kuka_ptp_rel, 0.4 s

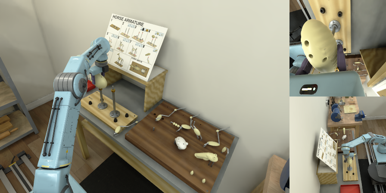R joints -38 46 -13 45 -25 111 82, 587 358 177, -5 1 -100, 100 3 -5, 57. Torso joints 462. Base. Camera 65 -343 714, 64 46 -61, 62 -78 6

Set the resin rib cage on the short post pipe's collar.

PTP_REL {A1 -0.04, A2 -0.04, A3 -0.01, A4 0.18, A5 0.07, A6 -0.20, A7 0.10}
GRIP(72.0)
